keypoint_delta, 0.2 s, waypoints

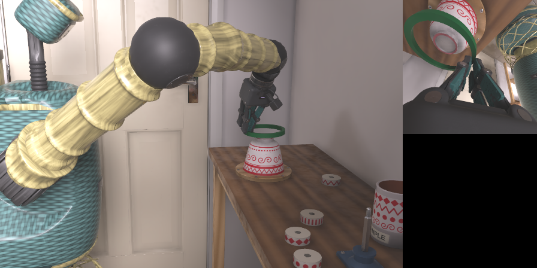R 131 300 1271, -20 87 44, -91 0 -41, 7. Camera 459, 0 25 97, 100 0 0

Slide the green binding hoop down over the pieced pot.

R498505503491500498504500503
